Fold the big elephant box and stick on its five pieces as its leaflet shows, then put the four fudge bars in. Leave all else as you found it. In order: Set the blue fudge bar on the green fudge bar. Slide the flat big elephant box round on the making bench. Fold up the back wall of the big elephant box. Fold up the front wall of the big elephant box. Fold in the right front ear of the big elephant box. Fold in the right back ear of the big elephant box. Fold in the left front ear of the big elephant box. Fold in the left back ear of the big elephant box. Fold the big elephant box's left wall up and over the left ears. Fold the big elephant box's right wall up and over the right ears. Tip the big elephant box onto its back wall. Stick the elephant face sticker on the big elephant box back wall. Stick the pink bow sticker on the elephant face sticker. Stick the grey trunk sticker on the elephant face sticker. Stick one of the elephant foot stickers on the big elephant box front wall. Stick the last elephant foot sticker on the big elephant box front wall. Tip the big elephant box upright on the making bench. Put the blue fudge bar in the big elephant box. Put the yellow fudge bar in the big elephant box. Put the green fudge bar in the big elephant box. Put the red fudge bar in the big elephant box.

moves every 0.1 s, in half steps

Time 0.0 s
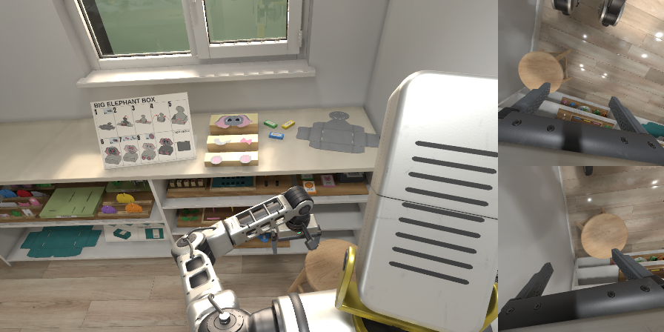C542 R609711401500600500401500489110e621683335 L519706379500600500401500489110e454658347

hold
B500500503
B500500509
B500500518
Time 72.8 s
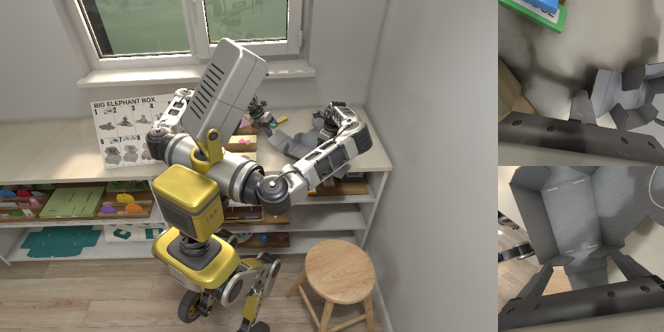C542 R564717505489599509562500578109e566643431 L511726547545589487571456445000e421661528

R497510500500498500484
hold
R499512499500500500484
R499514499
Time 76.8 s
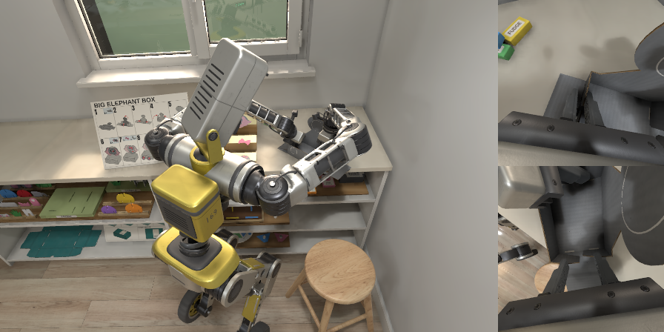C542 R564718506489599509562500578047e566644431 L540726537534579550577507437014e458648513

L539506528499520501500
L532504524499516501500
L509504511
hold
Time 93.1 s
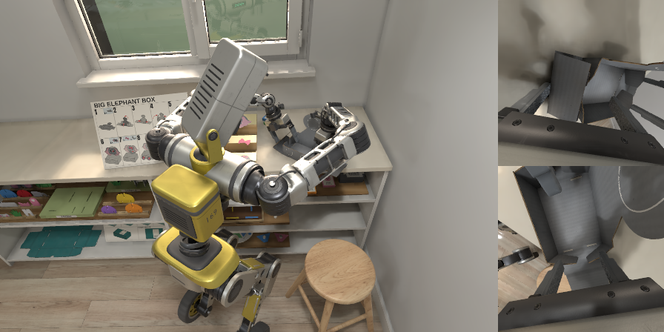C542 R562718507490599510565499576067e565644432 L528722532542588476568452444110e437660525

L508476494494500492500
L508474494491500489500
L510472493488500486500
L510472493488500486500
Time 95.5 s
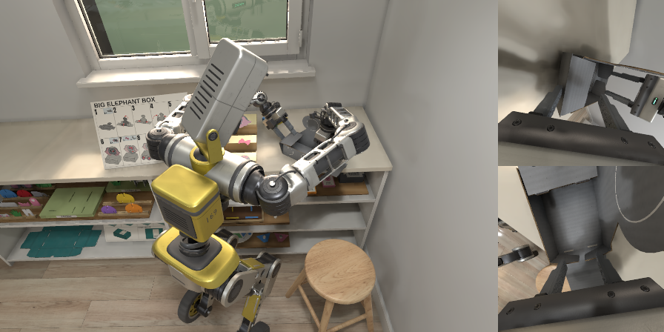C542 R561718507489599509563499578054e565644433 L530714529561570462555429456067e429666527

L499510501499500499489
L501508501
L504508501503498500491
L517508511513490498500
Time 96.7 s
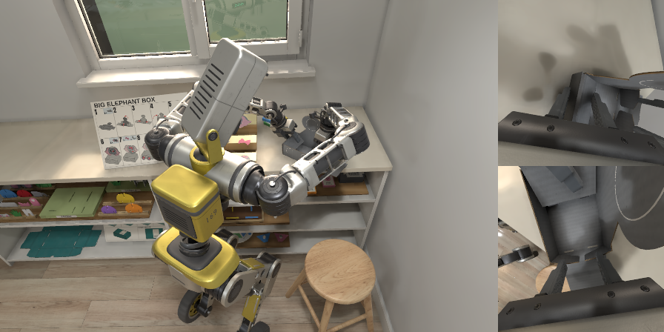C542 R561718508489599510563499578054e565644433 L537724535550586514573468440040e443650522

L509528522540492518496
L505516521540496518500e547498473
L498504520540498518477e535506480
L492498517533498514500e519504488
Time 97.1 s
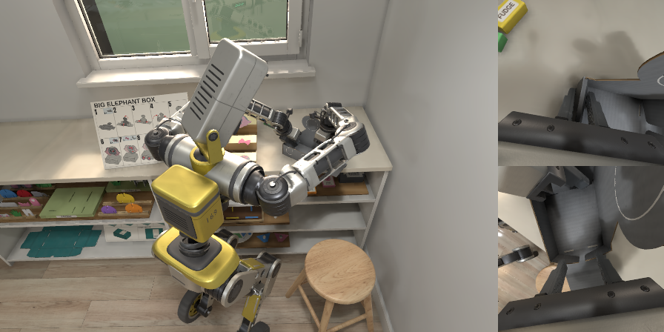C542 R561718508489599510563499578054e565645433 L538728539538583541577496436019e453648516

L489496515523498510500e510506495
L491500513513498507492e503508500
hold
hold
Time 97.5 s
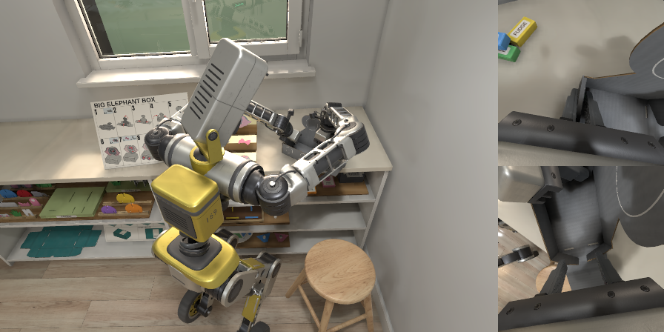C542 R561718508489599509563500578054e565645433 L537727540535580549577505436014e454649516

hold
L497504506503498503493
hold
L501506501501498501506
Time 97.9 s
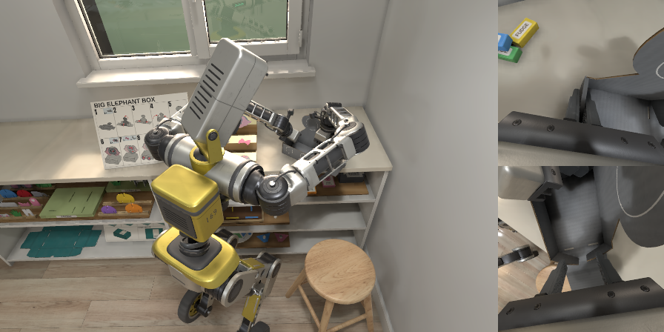C542 R561718508489599509563500578054e565645433 L536727540535580550577506437007e454649516

hold
hold
L500502500
R500500500500500500500 L500500500500500500500
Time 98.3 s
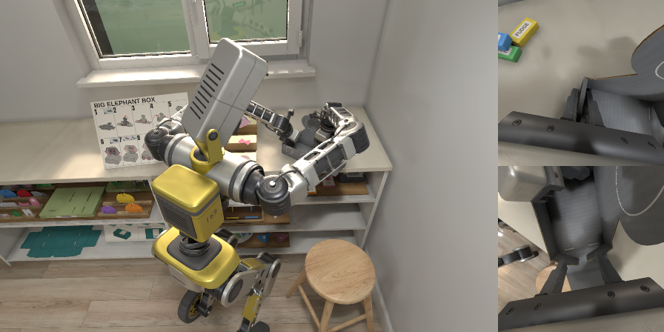C542 R561718508489599509563500578054e565645433 L536727541534579550578507437013e454649516

hold
hold
R500502500
hold
L500502500
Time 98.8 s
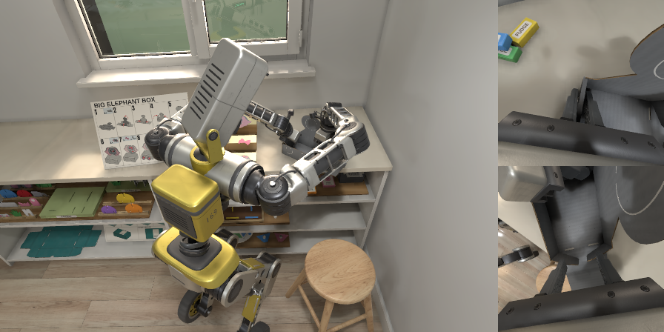C542 R561718508489599509563500578055e565644433 L536727541534579550577507437013e454649516

L499506501500502500500
L497510503
L496514504499502501500
L496520504
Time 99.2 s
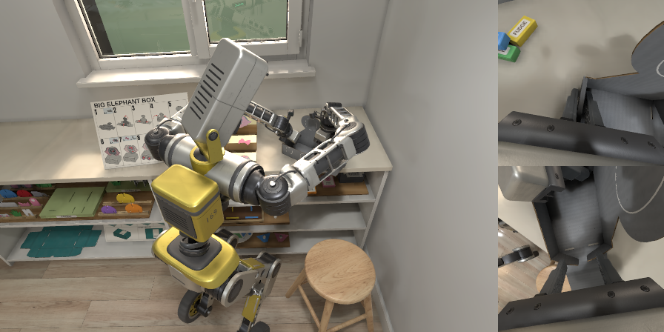C542 R561718508489599509563500578055e565644433 L536728541534580549577506436013e454650516

L496526504
L496532504
L496532504
hold
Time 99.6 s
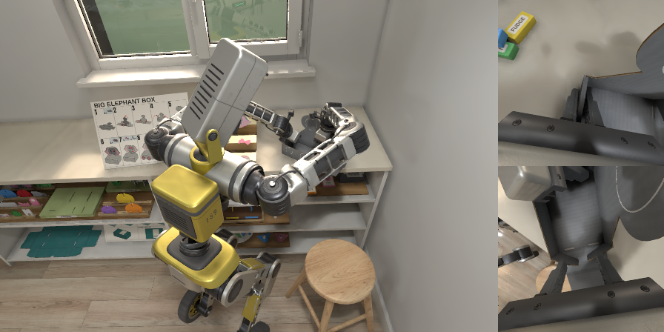C542 R561718507489599509563500578055e565644433 L536729540533582547577506436013e454651516

L496530507
hold
hold
L500508506504500490500
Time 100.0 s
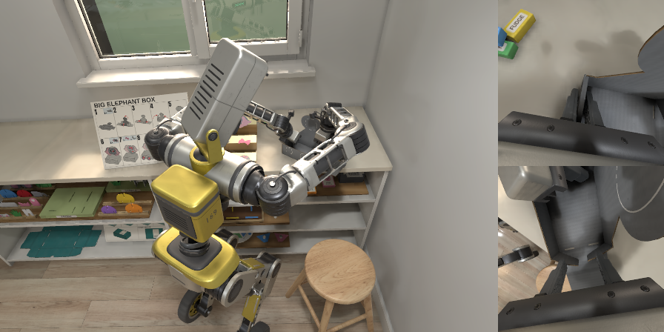C542 R561718507489599509563500578055e565645433 L536729540533582547577506436013e454651516

L503492503499500486500
L503490503499500486500
R501500499 L503494503504500490487
R502492491506500503500
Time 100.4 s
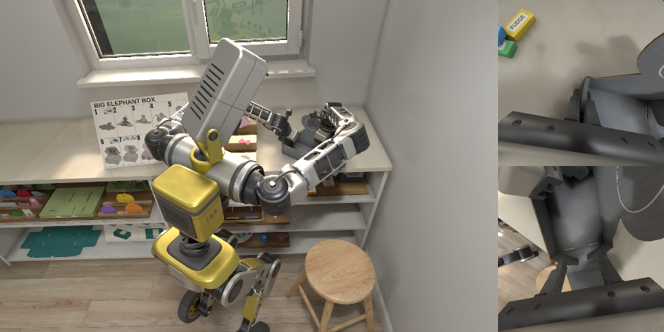C542 R561718507489599510563500578055e565644433 L536728540538580546577500437006e452650518

R503484479513500507492
R506490462529498513500 L501502501
R504504449539498517466 L501506501
R499520448540498518500
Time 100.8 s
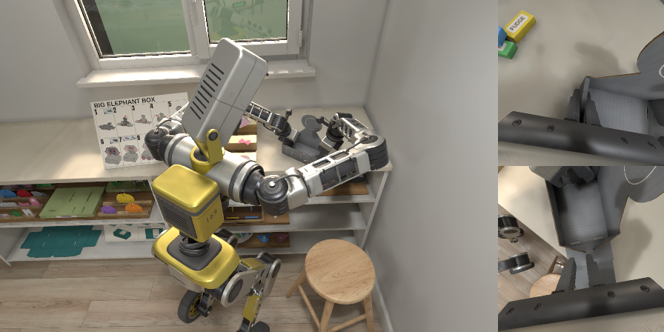C542 R562717499479593531563489577019e574645416 L536728540538580546577500436006e451650518

R494528462533498514480
R491536483519498509500
R487540505506498505500
R483532530499498510500
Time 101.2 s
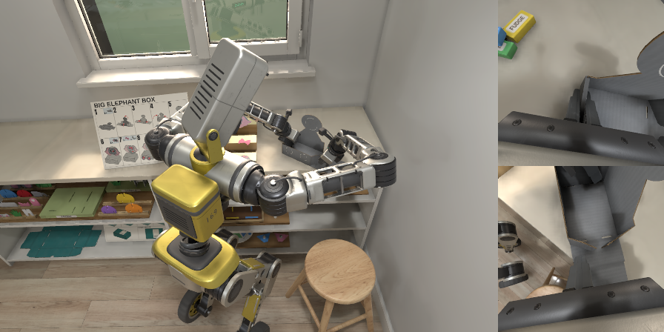C542 R559724497473587541562484576000e577651405 L536728540538580546577500436006e452650518

R482518549496500516500
R475510553494500519500
R466510548489500517500 L501506501501500499500
R453508533489500515500
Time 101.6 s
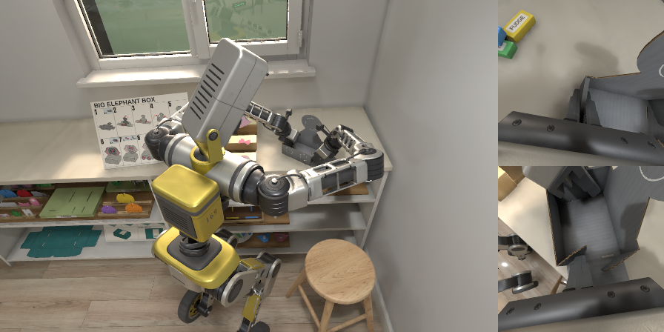C542 R553727507462585536564496577000e574657417 L536728540538580546577500436006e452650518

R448506518492500509500
R465502506e494492516 Le500504500
hold
hold
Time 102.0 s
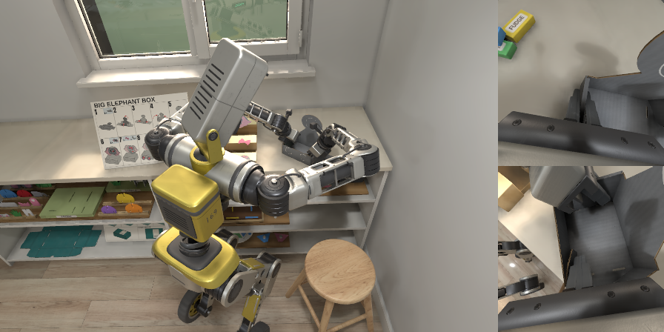C542 R547727508459585534564500577000e572656422 L536728540538580546577500436006e451651518

R506502500
R530498495503500497500
R556496486508500494500
R565492473508500494500
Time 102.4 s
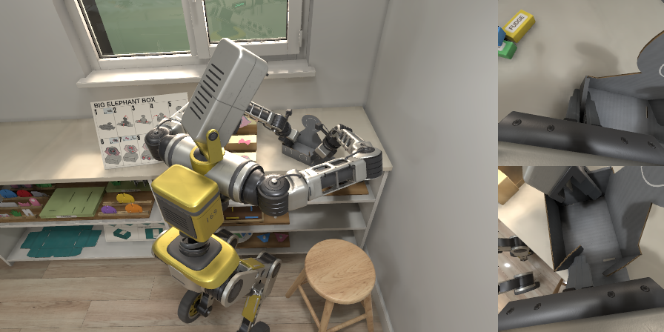C542 R555726506462585537564495577000e574657419 L536728540538580546577500436006e451651518

R564494466508500491500
R566494485518500478500
R567494510526502466500
R551496539522502471500
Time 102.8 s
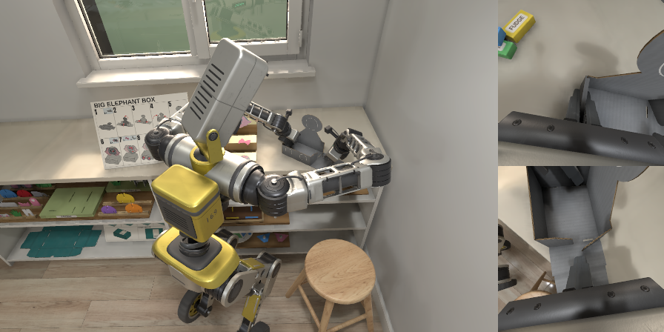C542 R568725505477584549562474574000e577656410 L536728540538580546577500436006e451651518

R528502556511500485500
R488508546502498504500
R456508527495498517500e489508533
R447508522492500517500
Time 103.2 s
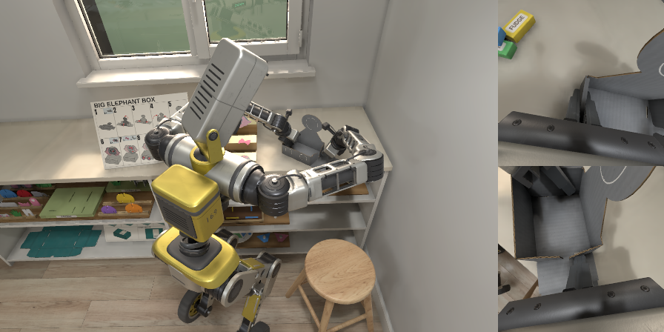C542 R565726513472583549562476575000e574658417 L536728540538580546577500436006e451651518

R453508530492500512500
R469508542493500507500
R482504549496500504500
R491502533
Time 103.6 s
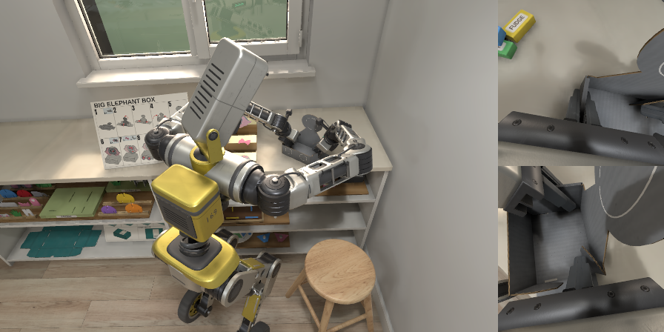C542 R559727521469584545563482576000e570660427 L536728540538581546577500436006e452650518

hold
hold
R501502496
R502500483
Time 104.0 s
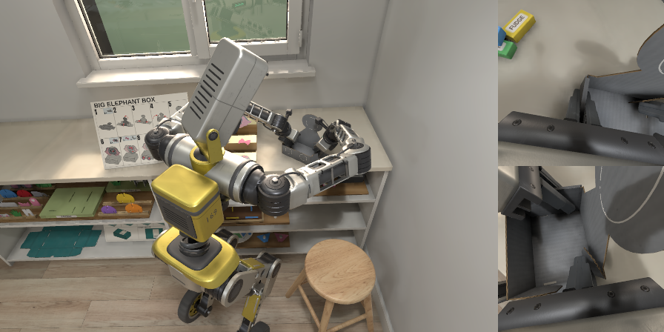C542 R558727521469583545563482576000e569660428 L536728540538580546577500436006e452650518

R506498467501500499500
R516496463503500497500
R524496465503500497500
R531488466
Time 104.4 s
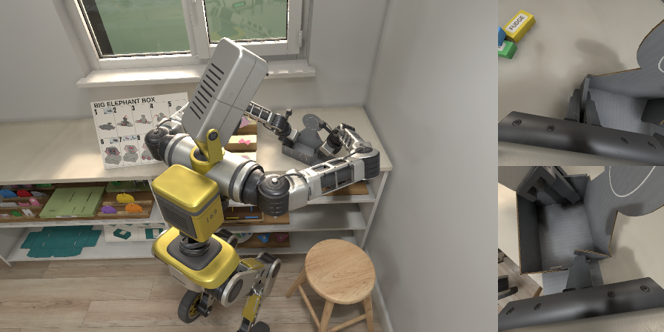C542 R562726514470583547563480575000e573658421 L536728540538580546577500436006e452651518

R538480465499506501500
R541478462492522512500
R538482459485540522500
R531488461483552528500
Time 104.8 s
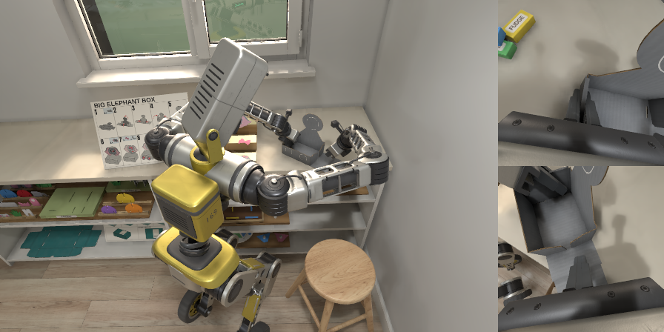C542 R570722505471583547578492562000e576656412 L536728540538580546577500436006e452650518

R527492465481556529500e507480469
R526496466480556531500e505478474
R524494468480556531500
R523494467480556531500
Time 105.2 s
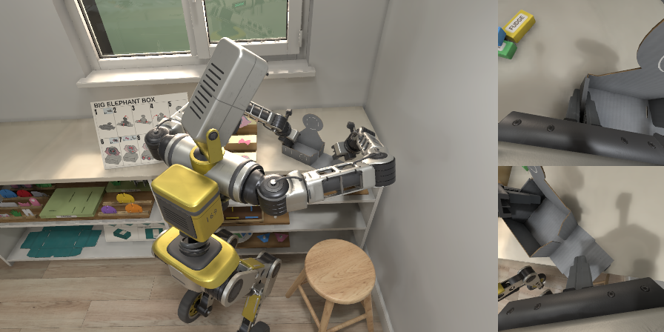C542 R575720498472584547595518524000e577652406 L536728540538580546577500436006e452650518

R523494467480556531500
R524494465480556531500
R523494467478556529500
R523496467478556529500
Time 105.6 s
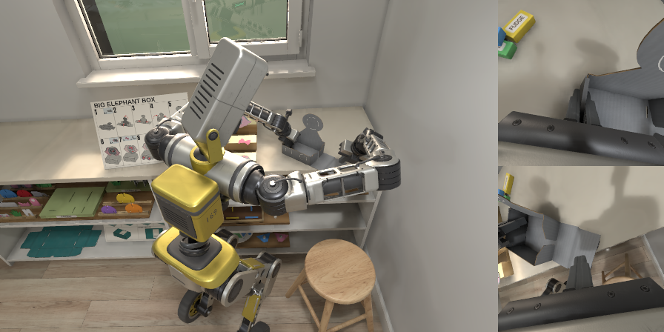C542 R580719491473585546590539480000e578649400 L536728540538580546577500436006e452650518

R523498469481556529500
R519514471483552528500
R513530477484544523500e502514489
R505548488489526515500
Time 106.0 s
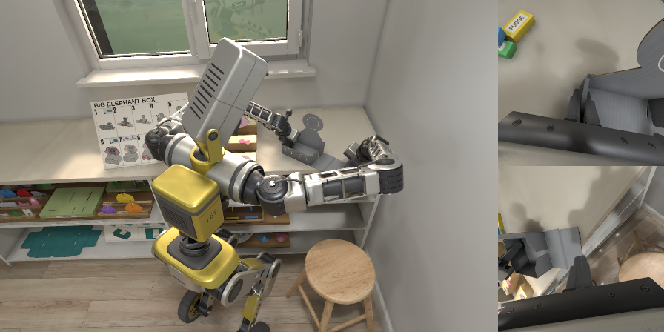C542 R584722486473585545571549449000e578649396 L536728540538580546577500436006e452651518

R499552501496510507500
R495534506
R497512503
hold
hold
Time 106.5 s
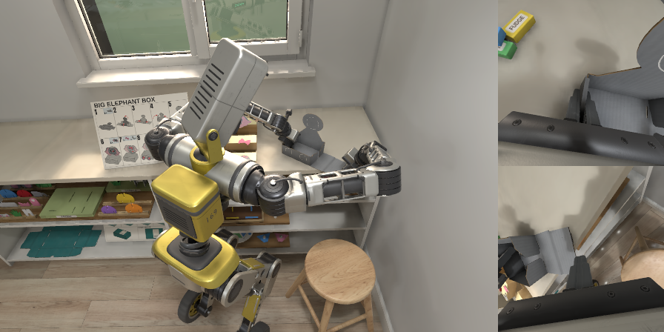C542 R583729486473585545567550445000e579653398 L536728540538580546577500436006e451651518

hold
R499520501501500501500
R494536503504500504500
R486530509507500507500
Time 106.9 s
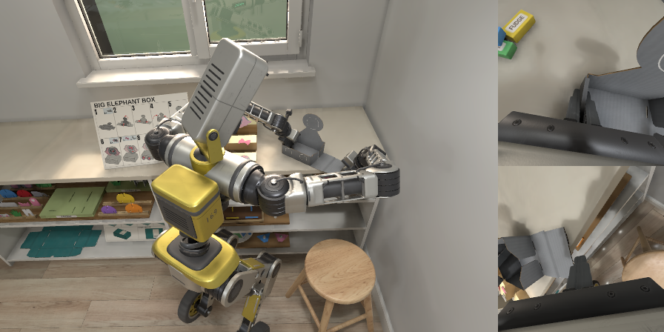C542 R582733486471584546566553446000e579655399 L536728540538581546577500436006e451651518

R478506518507500510500
R478478518507500510500
R478458518509500511500
R474442522512500514500
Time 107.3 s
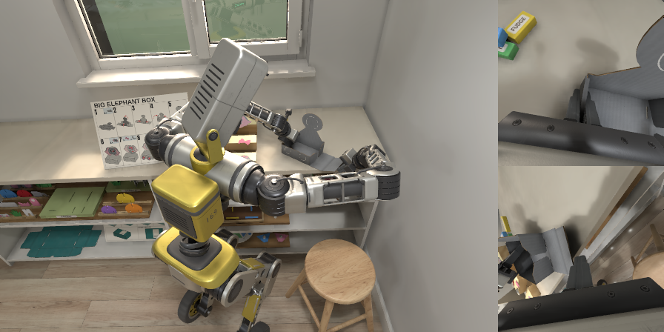C542 R578728490465578552561561449000e579657398 L536728541538580546577500436006e451650518

R473442527513500515500
R474446528513500515500 L503506497
R467450535510498515500
R469460537509500514500
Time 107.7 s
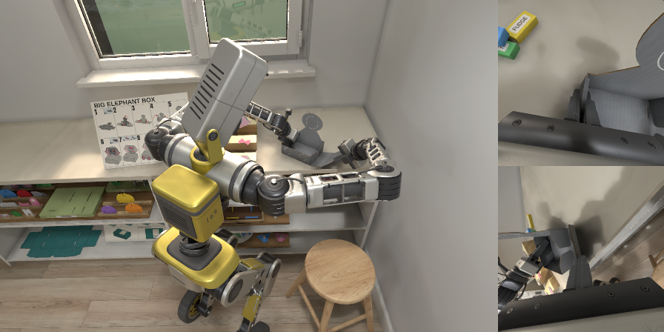C542 R573717495458570557555570455000e579656397 L535728542537580547578501437006e451651518

R466468537510500512500
R474486528
R485504516
hold
